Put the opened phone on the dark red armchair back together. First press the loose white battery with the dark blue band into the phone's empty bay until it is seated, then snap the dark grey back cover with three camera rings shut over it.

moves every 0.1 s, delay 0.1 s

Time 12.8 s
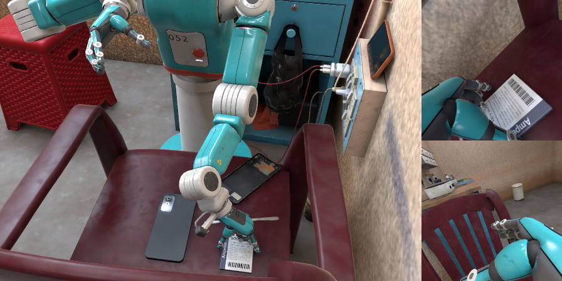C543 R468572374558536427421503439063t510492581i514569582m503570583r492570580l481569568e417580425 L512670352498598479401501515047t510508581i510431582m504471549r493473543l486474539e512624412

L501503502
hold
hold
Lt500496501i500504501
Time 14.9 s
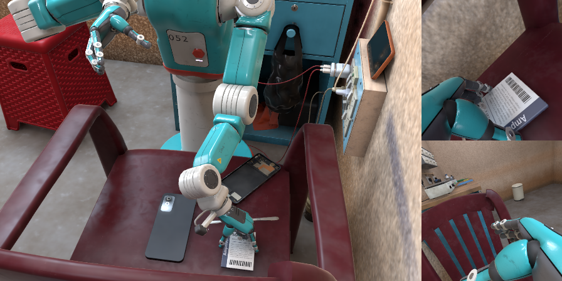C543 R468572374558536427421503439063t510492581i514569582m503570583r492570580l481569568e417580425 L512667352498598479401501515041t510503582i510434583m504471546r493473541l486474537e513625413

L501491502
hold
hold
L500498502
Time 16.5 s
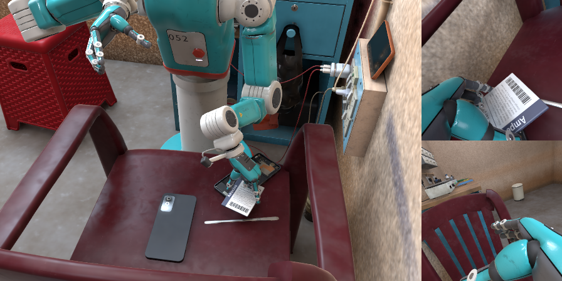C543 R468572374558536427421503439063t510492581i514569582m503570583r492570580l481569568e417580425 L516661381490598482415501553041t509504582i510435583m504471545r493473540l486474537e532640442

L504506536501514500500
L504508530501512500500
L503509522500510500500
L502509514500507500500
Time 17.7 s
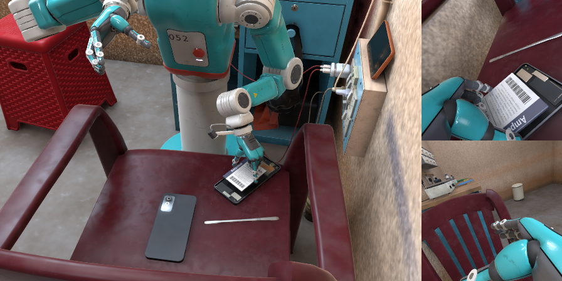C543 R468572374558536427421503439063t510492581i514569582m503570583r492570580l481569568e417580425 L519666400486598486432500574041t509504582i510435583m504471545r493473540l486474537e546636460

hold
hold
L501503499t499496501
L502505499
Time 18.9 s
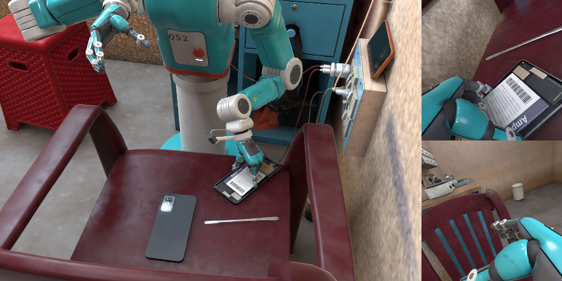C543 R468572374558536427421503439063t510492581i514569582m503570583r492570580l481569568e417580425 L519669399486598486432501574042t510505582i510435583m504471545r493473540l486474537e545636460

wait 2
Lt500502500i500497499
hold
Li500496499
hold
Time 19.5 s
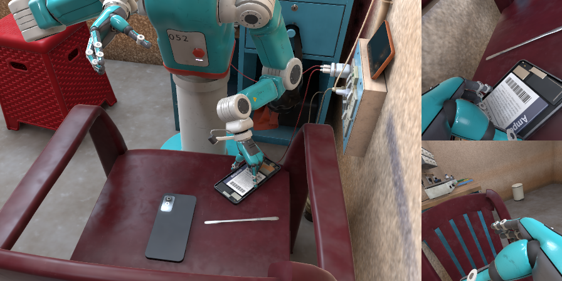C543 R468572374558536427421503439063t510492581i514569582m503570583r492570580l481569568e417580425 L519669400486598486432501574045t510507582i510434583m504471545r493473540l486474537e545636460

hold
Li500498499
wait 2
Li500499500
L500499501t499500499
L500498501
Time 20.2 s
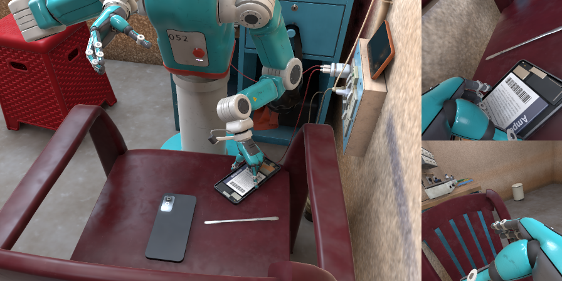C543 R468572374558536427421503439063t510492581i514569582m503570583r492570580l481569568e417580425 L519669400486598486432500574046t510507581i510432582m504471545r493473540l486474537e545636460

L500497500
L500495500t500501500m500500501r500500501l500500501
L500495501m500500502
L500497501m500500503r500500501
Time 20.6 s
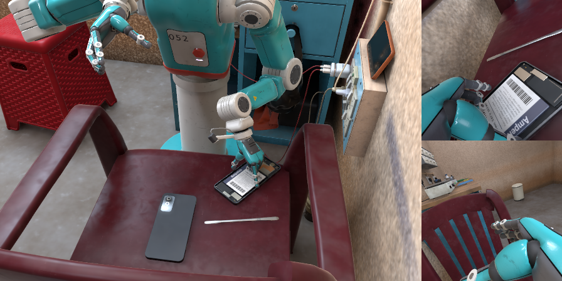C543 R468572374558536427421503439063t510492581i514569582m503570583r492570580l481569568e417580425 L519668399485598486432500574047t510508581i510431582m504471546r493473541l486474537e545636460

Lr500500501l500500501
Lr500500501
Lr500500501l500500501
Lt500493501i499505501m500500501r500500502
Lt500491501i499512501
Lt500492501r500500501
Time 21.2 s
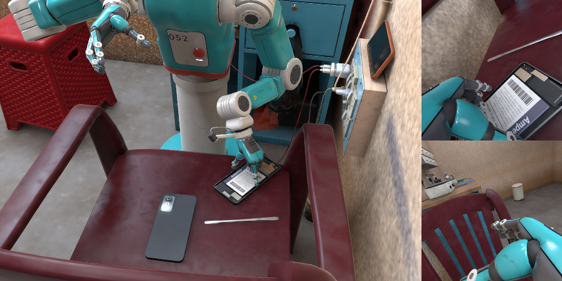C543 R468572374558536427421503439063t510492581i514569582m503570583r492570580l481569568e417580425 L519668400486598486432500574042t510505582i510434583m504471549r493473543l486474539e545636460

Lt500494500i500503499
Lt500496500i500502499
Lt500496500i500501500
Lt501490500i501512500m500500499r500500499
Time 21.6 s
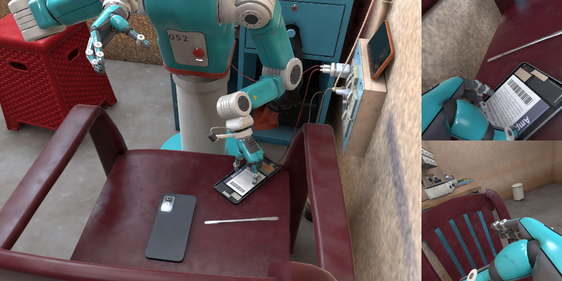C543 R468572374558536427421503439063t510492581i514569582m503570583r492570580l481569568e417580425 L519668400486598486432500574030t510497582i510442582m504471549r493473544l486474539e545636460

Lt500499500i500501500m501500500r500500499
Li500498500r499500500
L501501501r500500501
L501504501
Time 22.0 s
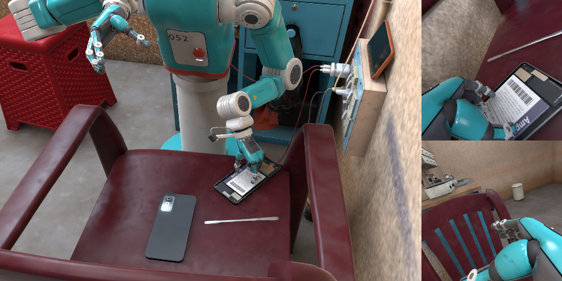C543 R468572374558536427421503439063t510492581i514569582m503570583r492570580l481569568e417580425 L519668400486598486432500574026t510494582i510445583m505471549r493474543l486474539e545636460

L501505501m499500500
L500504501
L500505501
L500506500
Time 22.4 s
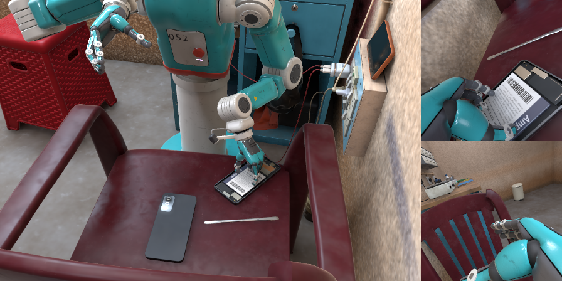C543 R468572374558536427421503439063t510492581i514569582m503570583r492570580l481569568e417580425 L519669400486598486432501574028t510495582i510443583m504471549r494474544l486474539e546636460

L500506500
L500507501
Li500499500
Lt499502501i500497500
L500504500t499502501i500497500
L500501500t499505500i500494500
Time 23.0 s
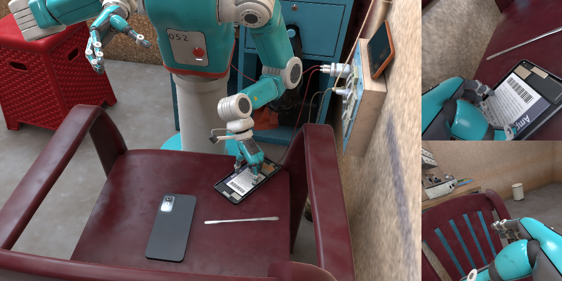C543 R468572374558536427421503439063t510492581i514569582m503570583r492570580l481569568e417580425 L519669400485598486432500574028t510495582i510443583m504471549r494474544l486474539e546636460

L500496501t499505500i500494500e502500497
L499491502t499509499i500494500
L500487501t500506500i500497500
L500486501t501503500
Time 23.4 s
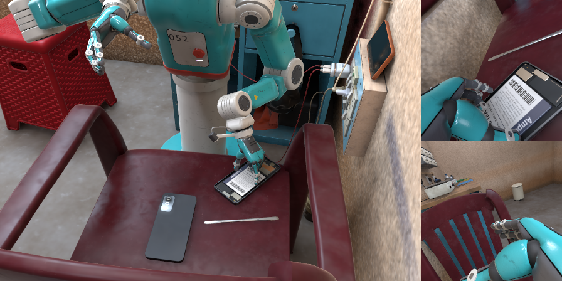C543 R468572374558536427421503439063t510492581i514569582m503570583r492570580l481569568e417580425 L519667400485598486432500574039t509502582i510435583m504471549r494474544l486474539e546636460

L500491501t501500500
hold
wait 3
Lt500503500i500496499m500499503
Lt500510497i501488495m499492516r500500509l501501505
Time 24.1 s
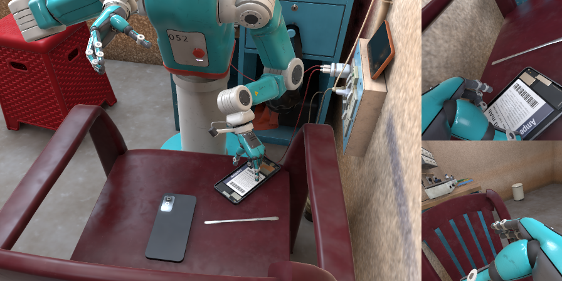C543 R468572374558536427421503439063t510492581i514569582m503570583r492570580l481569568e417580425 L519664400486598486432500574040t510503582i510435583m504471549r494474544l486474539e546636459

Lt500516493i503482491m499469527r498484528l500495520
Lt499517489i504482489m499448519r497458531l496472529
Lt499512491m500449505r496440513l493447514
Lt500506494r500457500l494448495
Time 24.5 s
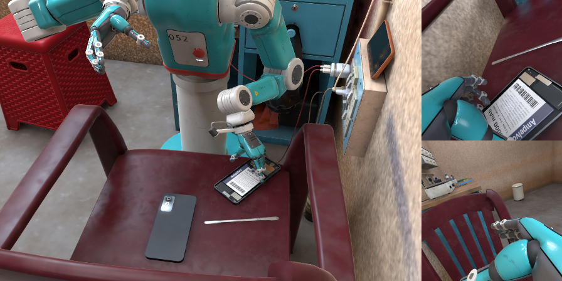C543 R468572374558536427421503439063t510492581i514569582m503570583r492570580l481569568e417580425 L519664400486598486432500574063t510518576i512418575m502444577r492460572l485469560e546636459

Lt500503497r502480493
Lr502492495l500490491
L499499500t500498502i500506504m500505504r501501502l502502502
L493495496500496499500t500496503r500503503
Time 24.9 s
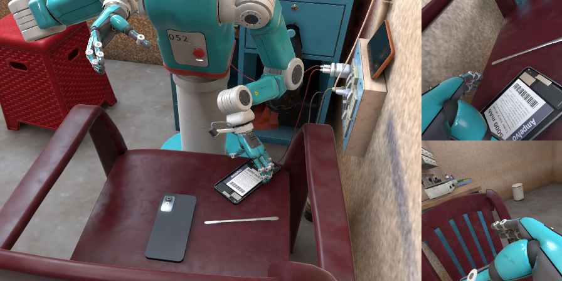C543 R468572374558536427421503439063t510492581i514569582m503570583r492570580l481569568e417580425 L519664400486598486432500574063t510524570i514413570m503412571r492416571l479418556e546636459

L485492491500492499500t500496503i500505504m500506504
L476492485500488499500t500497503i500502502
L470493481501485499500t500498502
L467494479501484499500i500502501
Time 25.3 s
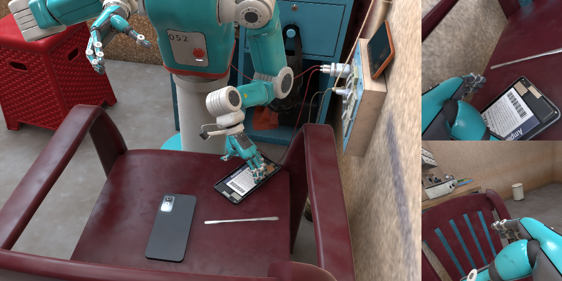C543 R468572374558536427421503439063t510492581i514569582m503570583r492570580l481569568e417580425 L513662396488598485425501566063t510521573i514419575m503419576r492419574l481422560e537640454

L466496479501484499500t500494503i500505503m500503501
L466497480501485499500t500501500i500501500m499500500e459494466
L466498480501485499500t500501500i500499499m500499500e466488463
L467500479500484499500t500502499e468482462
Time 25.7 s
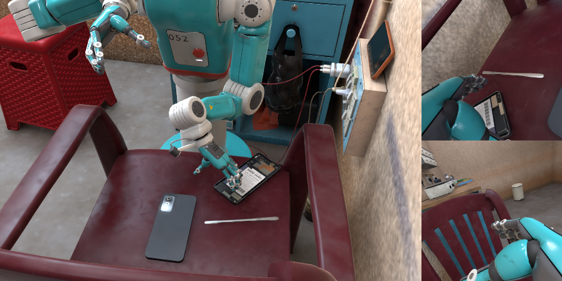C543 R468572374558536427421503439063t510492581i514569582m503570583r492570580l481569568e417580425 L499660387494599485412502547063t510517576i514422577m503421577r492419574l481422560e518640441

L468502479500484499500e468477464
L471504482501486499500e470474467
L475506485501488499500e472472471
L482506489500491499500e477474478
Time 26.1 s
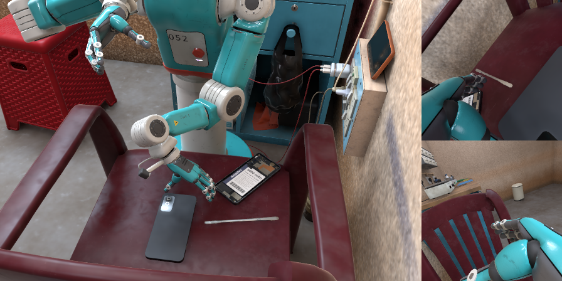C543 R468572374558536427421503439063t510492581i514569582m503570583r492570580l481569568e417580425 L485661378499599485403503526063t510519575i514420575m503419576r492419574l481422560e504631426

L489506494500493499500e483479485
L496503498e490487492
Le496495497
hold
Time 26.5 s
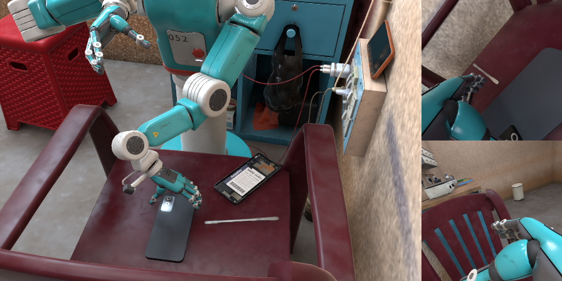C543 R468572374558536427421503439063t510492581i514569582m503570583r492570580l481569568e417580425 L479664375502599485401505515063t510519575i514420575m503419576r492419574l481422560e497623420

hold
hold
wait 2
L503499502
hold
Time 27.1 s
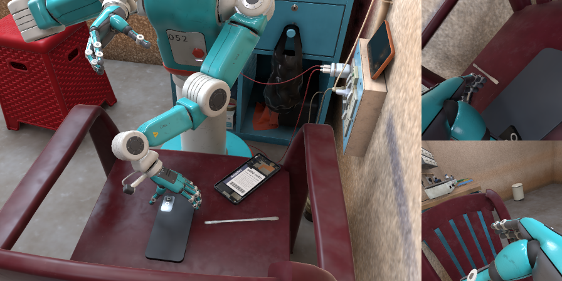C543 R468572374558536427421503439063t510492581i514569582m503570583r492570580l481569568e417580425 L479664375502599485401504516063t510519575i514420575m503419576r492419574l481422560e497623420

hold
hold
L501505501
L501511501
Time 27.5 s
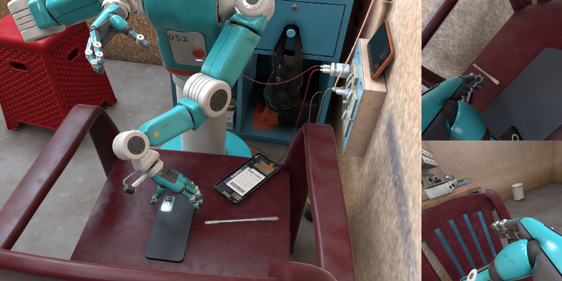C543 R468572374558536427421503439063t510492581i514569582m503570583r492570580l481569568e417580425 L480664375502599485401504516063t510519575i514420575m503419576r492419574l481422560e498624420

L501513501e498494494
L501511501e498493493
L502508502
L501505502
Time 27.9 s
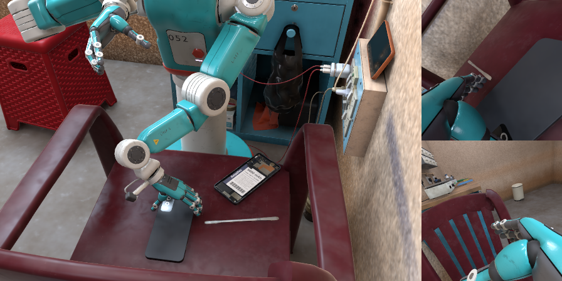C543 R468572374558536427421503439063t510492581i514569582m503570583r492570580l481569568e417580425 L479670375502599485401505516063t510519575i514420575m503419576r492419574l481422560e497622419

L501505502
L502504502
hold
L502499501
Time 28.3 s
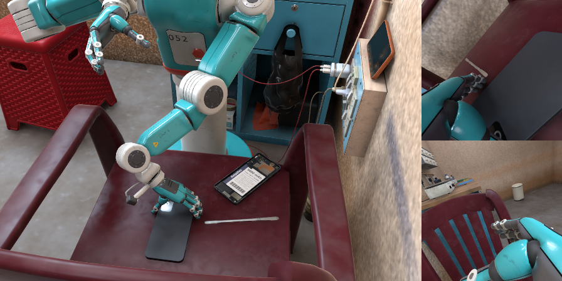C543 R468572374558536427421503439063t510492581i514569582m503570583r492570580l481569568e417580425 L479672375502599485401505516063t510519575i514420575m503419576r492419574l481422560e496621419

hold
Lt500496503i500504503m500506504r500505503l500504504
Lt500495503
Li500504503m500506503r500505503l500504504
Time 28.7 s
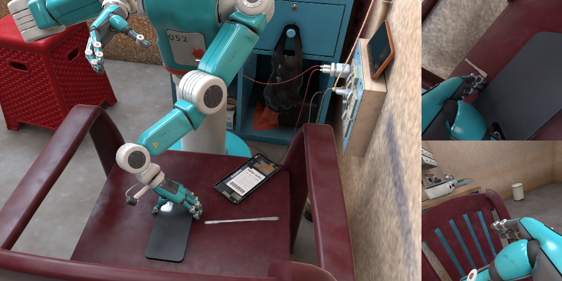C543 R468572374558536427421503439063t510492581i514569582m503570583r492570580l481569568e417580425 L479672375502599485401504516063t510518576i514421577m503422578r492421575l481423561e495621418

L502499502i500504502r500503502l500503502
Lt500497501
hold
Lt500497501i500503501m500503501
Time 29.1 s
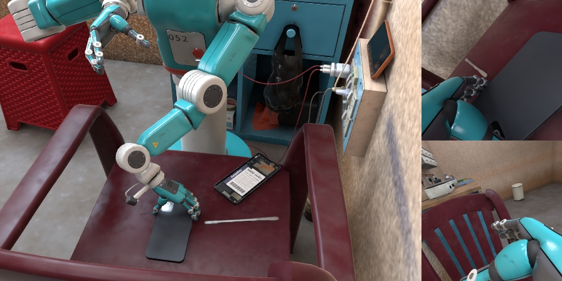C543 R468572374558536427421503439063t510492581i514569582m503570583r492570580l481569568e417580425 L479672375502599485401504516063t510516577i514426579m503424580r492425578l481427565e495621418

Lt500497501
Lt500497501m500503501r500505502l500502502
Li500502501r500507503l500505504
hold
Lt500497501m500504501r500499500
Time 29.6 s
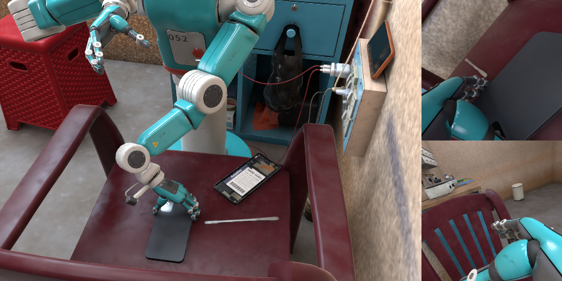C543 R468572374558536427421503439063t510492581i514569582m503570583r492570580l481569568e417580425 L479672375502599485401504516063t510515578i514427580m503425580r492428579l481430567e495620418

hold
Li500502501r499500500
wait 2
L502498502t499496501i500503501r500501500l501501500e503498496
L502496502
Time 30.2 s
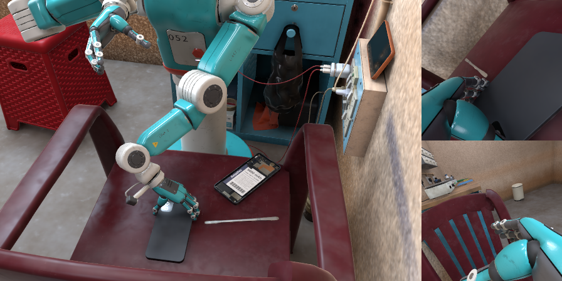C543 R468572374558536427421503439063t510492581i514569582m503570583r492570580l481569568e417580425 L479672375502599485401504516063t511514578i514427580m503426580r491427579l481432568e495620418

L503492502
L502488502
L502485502
L501484502e507499494
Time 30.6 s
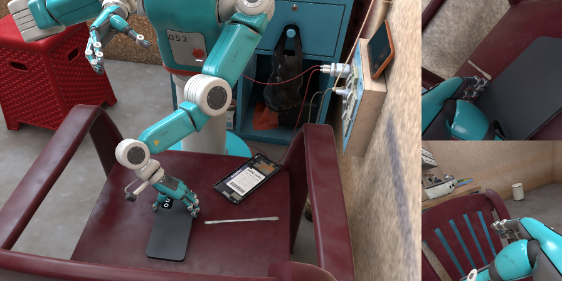C543 R468572374558536427421503439063t510492581i514569582m503570583r492570580l481569568e417580425 L479669375502599485401504516063t510513578i514427580m503427580r491427579l482433568e498622418

L501485501e507497492
L502488501e505497494
L502492502
hold
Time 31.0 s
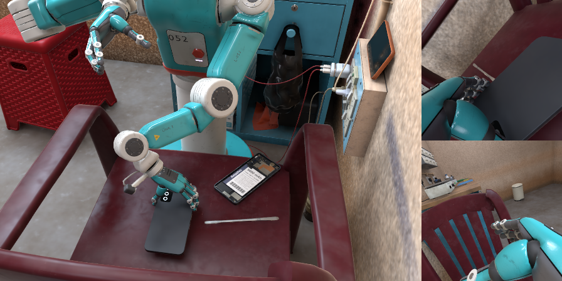C543 R468572374558536427421503439063t510492581i514569582m503570583r492570580l481569568e417580425 L480663375502599485401504516063t510513578i514427580m503427580r491427579l482433568e501622415

Lt499498501m500501500r501502501
hold
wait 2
L500499501
L500499500
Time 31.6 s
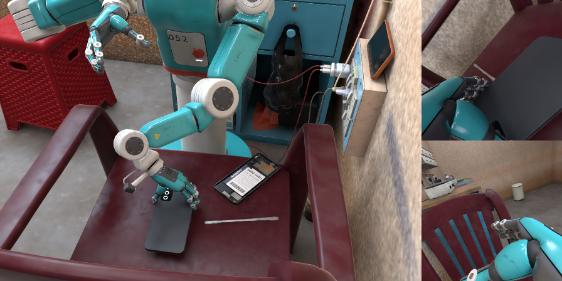C543 R468572374558536427421503439063t510492581i514569582m503570583r492570580l481569568e417580425 L480663375502599485401504516063t510513578i514427580m503427580r492427579l482433568e502622415

hold
Lt500498501m500500501r500503501
hold
hold
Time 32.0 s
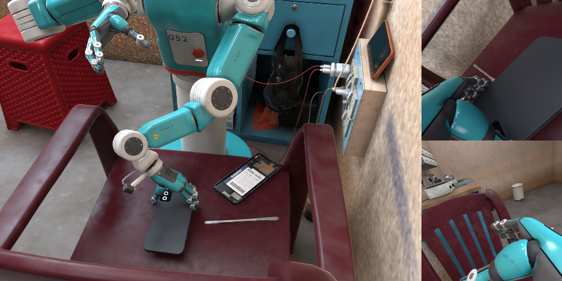C543 R468572374558536427421503439063t510492581i514569582m503570583r492570580l481569568e417580425 L479663375502599485401504516063t510513578i514427580m503426581r492427579l482433568e501622415

L507497507500503501500m500502500e507511507
L509494511500508502500e505524526
L521493515500509500500e507531538
L535495521500510498500e519531539
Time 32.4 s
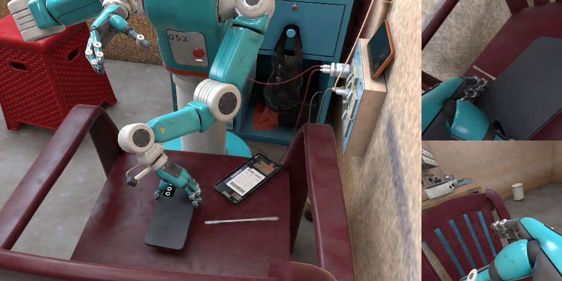C543 R468572374558536427421503439063t510492581i514569582m503570583r492570580l481569568e417580425 L482662377499599485403502523063t510514578i514427580m503427581r492428579l482433568e503627420

L542495526499513498500e533528536
L541496528499515499500
L540498528500516500500
L539500527500516500500
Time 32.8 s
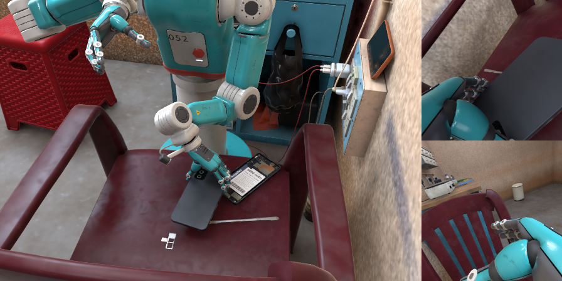C543 R468572374558536427421503439063t510492581i514569582m503570583r492570580l481569568e417580425 L499660388498599485409505541063t511514578i514427580m503427581r492428579l482433568e516639436

L539501527500516500500
L539503527500516500500e541496541
L537505526500515499500t498498500m500502501e538490542
L533507523500513499500
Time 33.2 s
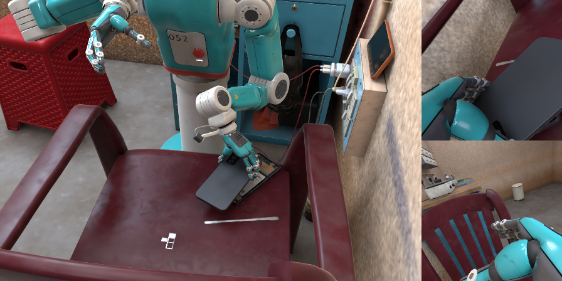C543 R468572374558536427421503439063t510492581i514569582m503570583r492570580l481569568e417580425 L515661399495599486421504561063t511514578i514427580m503427581r492428579l482433568e536640451

L526508519500511500500
L518509513500508500500
L510507508500505500500
L504504504
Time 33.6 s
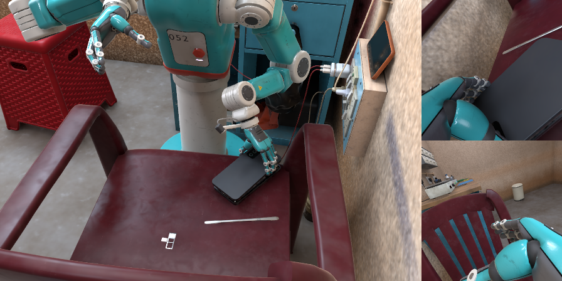C543 R468572374558536427421503439063t510492581i514569582m503570583r492570580l481569568e417580425 L525665406493599487431505572063t509514578i514428580m503428581r492428579l482433568e551633463

hold
Lt500498501i500501501m500501500
hold
hold
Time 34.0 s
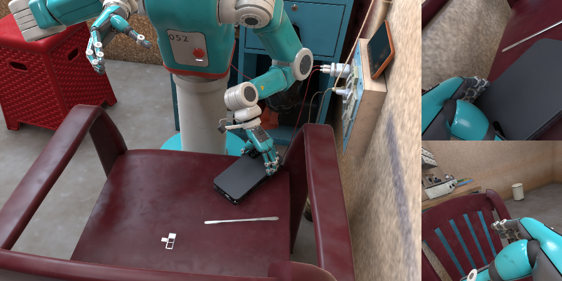C543 R468572374558536427421503439063t510492581i514569582m503570583r492570580l481569568e417580425 L526665406493599487432505573063t510514578i514427580m503427581r492428579l482433568e552632464

hold
hold
L500500500
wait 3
L499500500499501499500
L498501499498502499500
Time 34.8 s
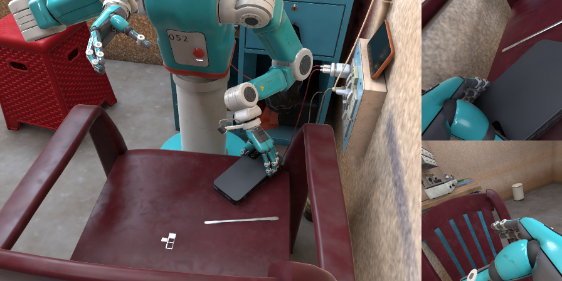C543 R468572374558536427421503439063t510492581i514569582m503570583r492570580l481569568e417580425 L526666406493599487432505573063t510514578i514427581m503427581r492428579l482433568e552632464

L498503499499501499500
L500504500
L501503501
L501503502
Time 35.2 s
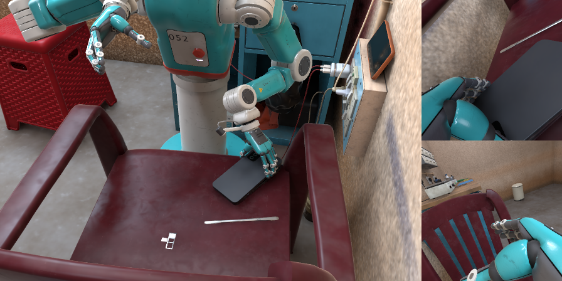C543 R468572374558536427421503439063t510492581i514569582m503570583r492570580l481569568e417580425 L525667405494599486433507574063t510514578i514427581m503427581r492428579l482433568e551632464

L500505502
L500506501
L500505501
L500503500
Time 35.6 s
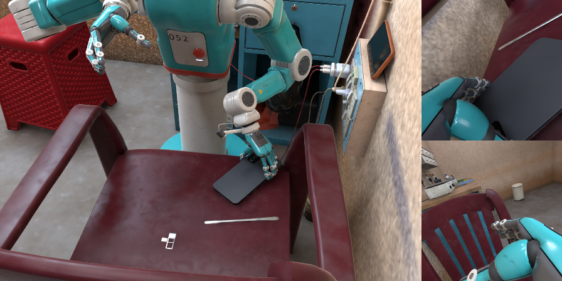C543 R468572374558536427421503439063t510492581i514569582m503570583r492570580l481569568e417580425 L526669406494599486433507574063t510514578i514427581m503427581r492428579l482433568e551632464

hold
L500500501
L500500501
hold
hold
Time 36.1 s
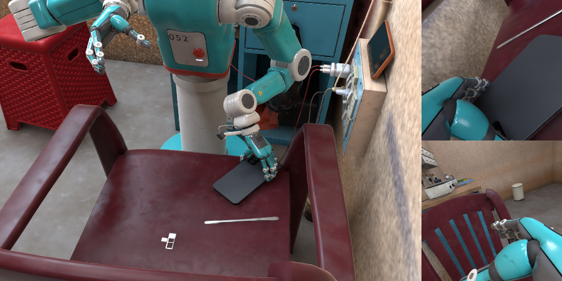C543 R468572374558536427421503439063t510492581i514569582m503570583r492570580l481569568e417580425 L526670406494599486433507574063t510514578i514427580m503427581r492428579l482433568e551632464

hold
L500500501
hold
L500501501
L500501501
L500501501
L500501501
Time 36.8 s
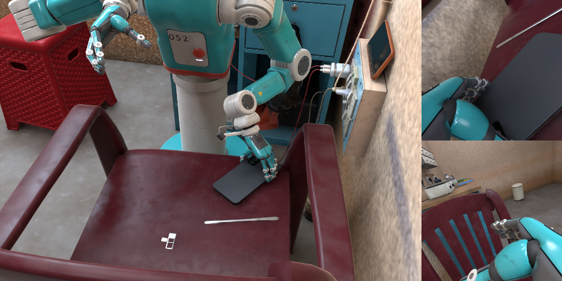C543 R468572374558536427421503439063t510492581i514569582m503570583r492570580l481569568e417580425 L526671406494599486433507574063t510514578i514427580m503427581r492428579l482433568e551632464

hold
hold
L500500500
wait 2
Lt500499501r499501500l500501501
Lt500499500i500501500m500501500r500501500l500500501
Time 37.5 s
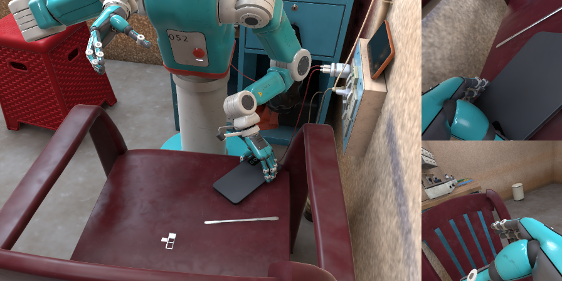C543 R468572374558536427421503439063t510492581i514569582m503570583r492570580l481569568e417580425 L526671406494599486433507574063t510514578i514427580m503427581r492428579l482433568e551632464

Lt500501499i500499499m500499499r500499499l500499499
Lt502503498i500497498m500496498r501497498l500497498
Lt500504498i500496498m500496498r500496498
L500500501i500497498l500496498
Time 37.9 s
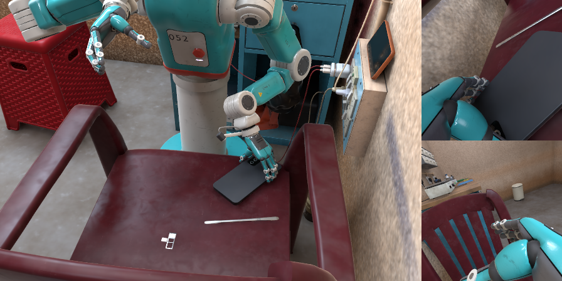C543 R468572374558536427421503439063t510492581i514569582m503570583r492570580l481569568e417580425 L526671406494599486433507574063t512516577i514425579m503425580r492426578l482433569e551632464

L500499501t499499500i500497498m500497498r500496498l500495496
L500496501t499498501m500498499r500497498l499492494
L499492499i500499499
L491489493
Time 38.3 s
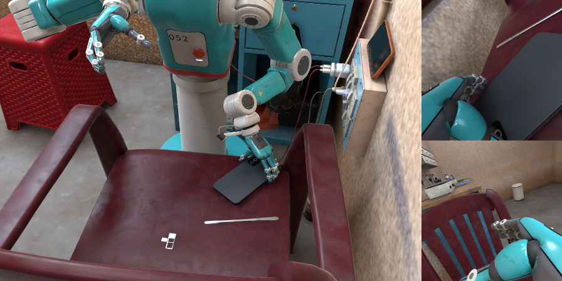C543 R468572374558536427421503439063t510492581i514569582m503570583r492570580l481569568e417580425 L526670406494599486433507574063t510517577i514421577m503422578r492422576l482428565e551632464

L484489488
L487492490
hold
hold
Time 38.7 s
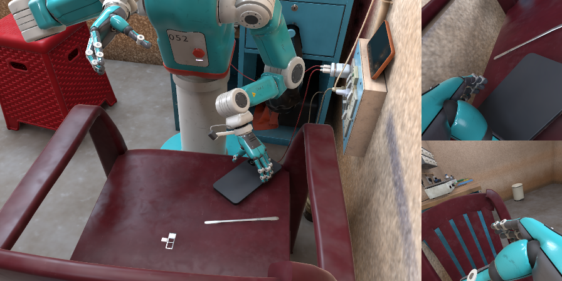C543 R468572374558536427421503439063t510492581i514569582m503570583r492570580l481569568e417580425 L521667402494599486433507574063t510516577i514422577m503421578r492421575l482426564e547635461

L500500501t500497502i500505504m500507504r500506504l500505503
Lt500488505i500511506m500513505r500512505l500514508
Li500514506m500513504r500512504l500513507
Li500515503m500512501r500512502l500506503
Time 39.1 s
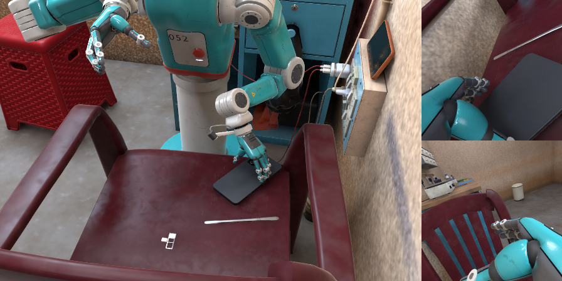C543 R468572374558536427421503439063t510492581i514569582m503570583r492570580l481569568e417580425 L521667402494599486433507574063t510510580i514428581m503430582r492429579l482436570e547636460

Lm500507500r500506500l500503501
Lt500493501i500504500m500505500r500505500
Lt500494500i500503500m500504500r500505500
Lt500495500
